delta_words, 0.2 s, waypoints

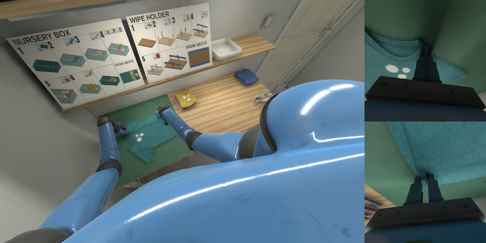R -176 837 531, -26 90 34, -84 -4 -54, 17. L -413 839 367, 18 98 11, -53 0 85, 4. Base. Camera 856, 0 87 49, 100 0 0

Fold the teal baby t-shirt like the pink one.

R left 2 down 2 near 1 tipaway 0 close 3 L down 3 tipaway 0 close 4 B500500500
